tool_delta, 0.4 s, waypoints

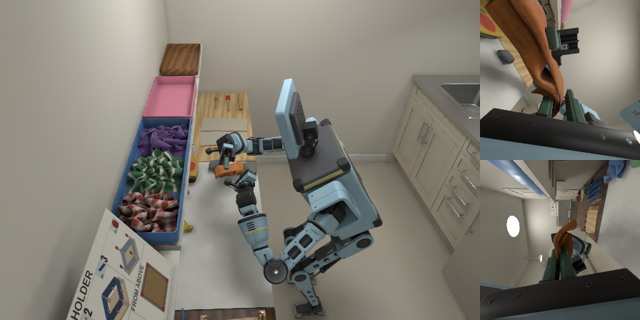R -47 1034 1242, 4 0 -100, -24 97 -1, 5. L 36 1049 1265, -4 0 100, 56 -83 2, 22. Base. Camera 1348, 1 62 78, 100 -2 0

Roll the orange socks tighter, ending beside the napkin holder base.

R500500500500500500501 L501500490 B500500500
